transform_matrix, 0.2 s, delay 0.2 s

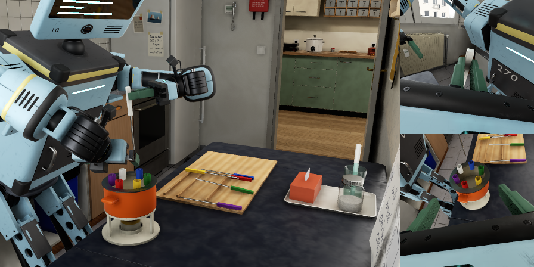R 425 -287 1031, -26 82 -52, 95 30 0, 110. L 352 -62 1148, -66 -75 -12, -75 66 -3, 11. Base. Camera 963 -1102 1369, -34 90 -27, 93 36 2
right matrix: -0.157 0.954 -0.256 0.425 0.491 0.300 0.818 -0.287 0.857 0.003 -0.516 1.031; gripper: 0.110
left matrix: -0.101 -0.748 -0.656 0.352 -0.065 0.663 -0.746 -0.062 0.993 -0.032 -0.116 1.148; gripper: 0.011
base: 0.000 0.000 0.000

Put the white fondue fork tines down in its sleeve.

right matrix: -0.158 0.954 -0.255 0.425 0.490 0.300 0.818 -0.287 0.857 0.004 -0.515 1.030
left matrix: -0.047 -0.769 -0.638 0.340 -0.037 0.639 -0.768 -0.095 0.998 -0.012 -0.058 1.143; gripper: 0.006
